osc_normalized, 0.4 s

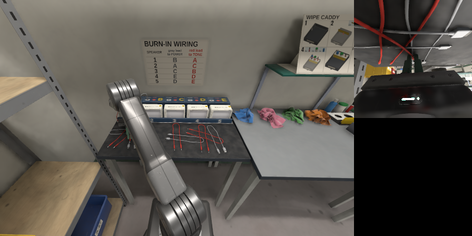R 483 331 16, -63 -14 -77, 21 -98 0, 6. Base. Head 3 38. Camera -82 7 623, 79 4 -62, 5 -100 0

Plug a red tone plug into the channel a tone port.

[0.019, 0.001, 0.093, 0.013, -0.036, 0.001, 0.99, 0.000, 0.000, 0.000, 0.000, 0.000]
